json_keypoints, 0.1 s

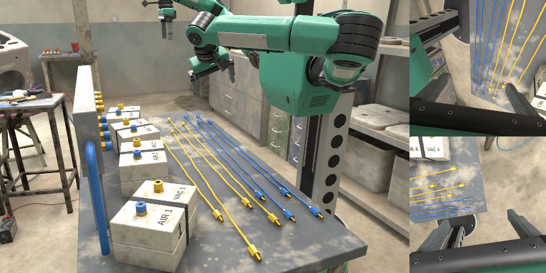R 504 -397 1184, 0 0 -100, 0 -100 0, 110. L 491 167 1063, -35 -43 -84, 94 -12 -33, 110. Base. Camera 853 1073 1270, -32 -88 -36, -94 34 -1
{"right": {"points": [503.9, -397.5, 1304.1, 503.6, -332.4, 1184.2, 503.6, -462.4, 1184.0]}, "left": {"points": [532.3, 218.2, 1163.1, 551.5, 159.5, 1041.4, 429.8, 174.8, 1084.2]}, "base": [0.0, 0.0, 0.000]}

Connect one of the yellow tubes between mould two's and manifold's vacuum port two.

{"right": {"points": [503.9, -397.5, 1304.2, 503.6, -332.2, 1184.3, 503.6, -462.2, 1184.0]}, "left": {"points": [531.1, 233.8, 1153.7, 545.2, 189.6, 1025.4, 425.1, 207.7, 1071.7]}, "base": [-0.1, -0.1, 0.000]}
